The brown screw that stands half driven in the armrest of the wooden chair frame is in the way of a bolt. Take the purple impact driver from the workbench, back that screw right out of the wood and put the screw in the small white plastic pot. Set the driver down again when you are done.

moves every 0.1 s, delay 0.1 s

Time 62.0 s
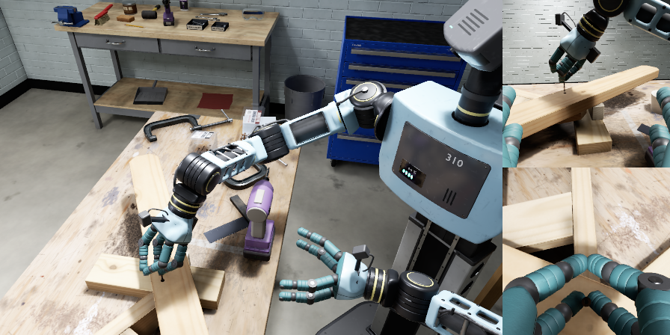C538 R448657375455579458432500574000t519494631i519507631m481508631r481492631e511638460 L521646369406500533533500594112t519566631i519434631m481434631r481566631e628627301

Ri500497498
hold
hold
R501490505500501500500i500497499
R500481513501502499500
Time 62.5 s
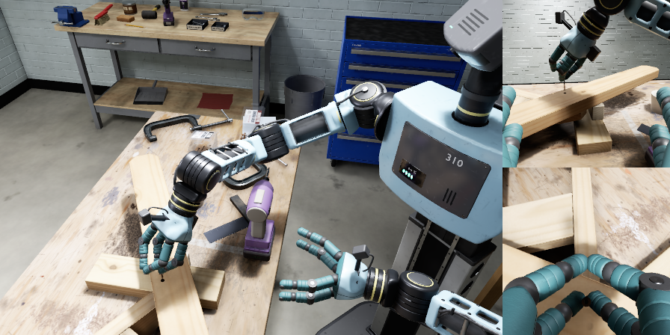C538 R449655375455579458433500574000t519495631i519508630m481508631r481492631e511638460 L521646368406500533533500594112t519566631i519434631m481434631r481566631e628627301

R500477529501504498500
R501480544501506498500
R502486557502507497500i500496499e499497540
R502492563502507497500
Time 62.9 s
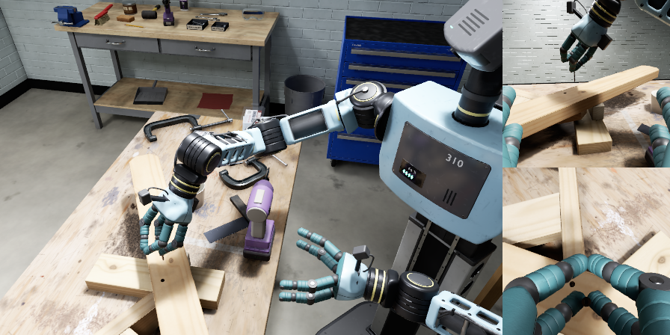C538 R449649384454580461436501577000t519495631i519508630m481508631r481492631e510637464 L521646368406500533533500594112t519566631i519434631m481434631r481566631e628627301

R502497566502507497500
R502501566502508497500
R502502566502508497500
R503502566502508497500
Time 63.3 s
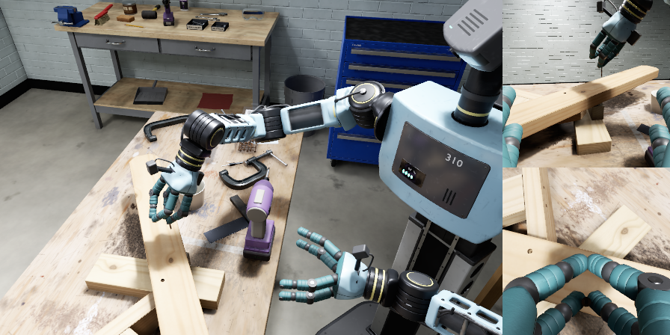C538 R449649409453582467444501583000t519494631i519508631m481508631r481492631e512636485 L521646369406500533533500594112t519566631i519434631m481434631r481566631e628627301

R503503567502507497500
R503504567503507497500e519485549
R502506567503508496500
R502508566502508496500
